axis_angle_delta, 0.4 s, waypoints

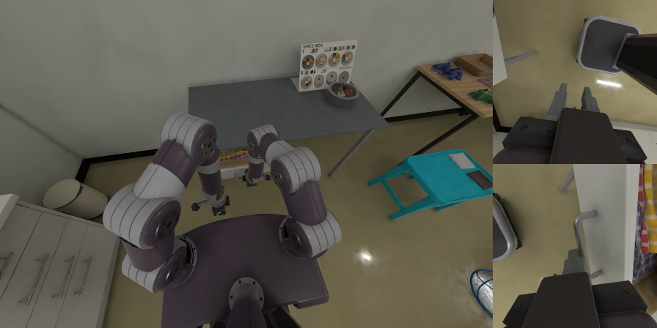R 443 -96 711, 39 9 -92, 92 -1 39, 0. L 251 64 830, -1 1 -100, -100 -1 1, 30. Base. Head -10 58. Camera 10 -12 1587, 52 -9 -85, -17 -99 0

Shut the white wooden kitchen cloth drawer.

right position: 4.1 0.0 0.0; rotation: 0.13 -0.99 0.00 6.0; gripper: 0.0
left position: 0.0 0.0 0.0
base: 0.0 0.0 0.0
